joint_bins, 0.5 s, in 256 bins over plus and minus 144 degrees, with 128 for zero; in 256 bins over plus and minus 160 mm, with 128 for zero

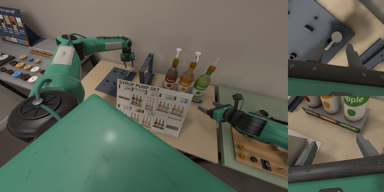R joints 92 47 -119 119 -154 24 -117, 568 -84 172, 49 61 -63, 78 -63 0, 90. L joints 80 59 -100 62 95 -71 44, 647 578 96, 0 -1 -100, 65 -76 1, 48. Torso joints 628. Base. Head 35 54. Camera 116 43 688, 47 33 -82, 57 -82 0

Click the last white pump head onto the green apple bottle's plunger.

128 128 128 128 128 128 128 208 127 128 128 127 128 129 128 112 127 128 128 128 128 128
